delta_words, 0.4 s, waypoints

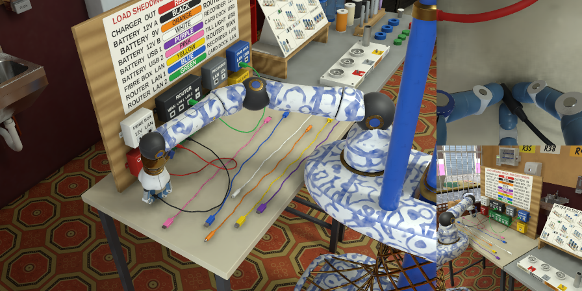R -271 953 1037, -16 95 26, 50 30 -81, 10, tips 0 -15 145, 11 5 146, -11 5 146. Base. Camera 975, -5 60 80, 100 8 0

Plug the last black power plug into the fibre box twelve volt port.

R up 13 tipaway 0 close 10t500504498i489496494m511496494 B500500500
